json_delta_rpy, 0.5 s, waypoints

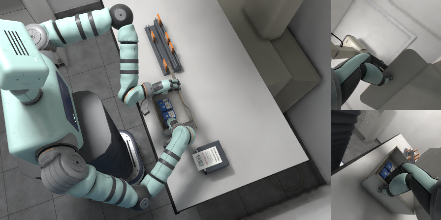R 424 -109 67, 0 0 -100, 0 100 0, 5, tips 12 29 105, 15 45 106, 3 46 105. L 482 -14 273, 72 1 -69, -69 1 -72, 0, tips 12 -34 103, 19 -45 105, 2 -45 106. Base. Camera 279 -446 1217, 12 35 -93, 94 -34 -1

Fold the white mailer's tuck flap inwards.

{"right": {"position": {"x": 0.7, "y": 0.5, "z": 0.0}, "rotation": {"roll": 0.0, "pitch": 0.1, "yaw": 0.0}, "grip": 0.00, "thumb": {"thumb_x": 2.8, "thumb_y": 19.3, "thumb_z": -6.9}, "index": {"index_x": 1.3, "index_y": -14.2, "index_z": -5.7}, "middle": {"middle_x": 0.3, "middle_y": -4.0, "middle_z": -1.7}}, "left": {"position": {"x": -21.1, "y": 2.6, "z": -44.1}, "rotation": {"roll": -0.1, "pitch": -21.6, "yaw": 0.6}, "thumb": {"thumb_x": 2.2, "thumb_y": -13.2, "thumb_z": -5.4}, "index": {"index_x": -2.0, "index_y": 11.0, "index_z": -4.0}, "middle": {"middle_x": 1.9, "middle_y": 7.3, "middle_z": -3.7}}, "base": {"forward": 0.1, "left": 0.0, "turn_left": 0.0}}
